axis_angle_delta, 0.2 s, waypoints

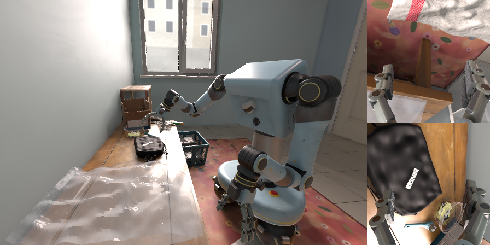R 556 -402 539, 56 -18 -81, 72 -38 58, 104. L 486 240 385, 25 0 -97, 1 100 0, 104. Camera 823 541 850, -45 -85 -28, -89 46 1

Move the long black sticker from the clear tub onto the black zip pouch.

right position: -0.1 0.0 0.4; rotation: -0.83 0.56 -0.02 1.6
left position: 0.0 0.0 0.0; rotation: 0.14 -0.26 0.95 0.6
